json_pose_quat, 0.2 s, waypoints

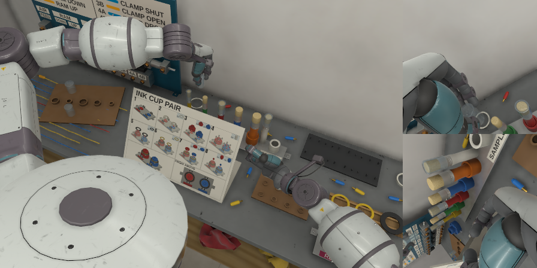R 630 3 189, -2 97 26, 45 24 -86, 11, tips 24 36 133, 26 80 136, 9 55 93. L 754 256 267, 0 1 -100, -99 -15 0, 16, tips 21 -40 153, 34 -75 155, 9 -76 154. Base. Camera 40 -209 1059, 51 33 -80, 55 -84 1
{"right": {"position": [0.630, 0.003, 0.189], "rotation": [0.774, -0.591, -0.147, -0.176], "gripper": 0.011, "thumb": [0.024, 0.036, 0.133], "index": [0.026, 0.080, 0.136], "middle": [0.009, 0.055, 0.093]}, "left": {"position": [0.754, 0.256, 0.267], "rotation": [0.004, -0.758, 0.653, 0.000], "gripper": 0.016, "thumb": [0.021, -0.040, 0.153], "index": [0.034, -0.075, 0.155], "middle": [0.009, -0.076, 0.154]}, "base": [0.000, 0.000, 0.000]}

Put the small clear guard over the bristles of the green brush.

{"right": {"position": [0.631, 0.004, 0.190], "rotation": [0.773, -0.592, -0.146, -0.175], "index": [0.026, 0.080, 0.135]}, "left": {"position": [0.755, 0.253, 0.236], "rotation": [-0.001, -0.754, 0.657, 0.000], "gripper": 0.001, "thumb": [0.023, -0.055, 0.149], "index": [0.032, -0.067, 0.152], "middle": [0.009, -0.069, 0.151]}}
